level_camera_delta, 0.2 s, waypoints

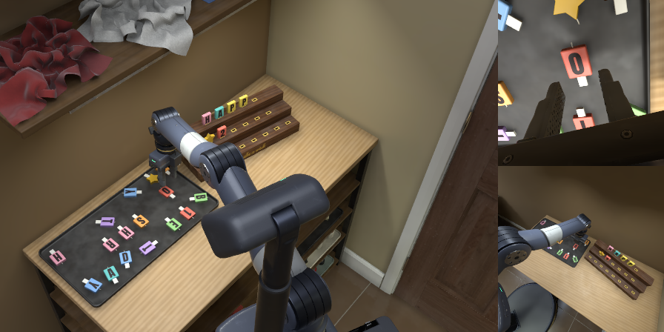R -203 1391 1188, -3 99 -13, 60 12 79, 38. Base. Camera 1461, 3 74 67, 100 -4 0

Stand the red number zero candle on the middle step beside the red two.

R493519495504504486500 B500500500
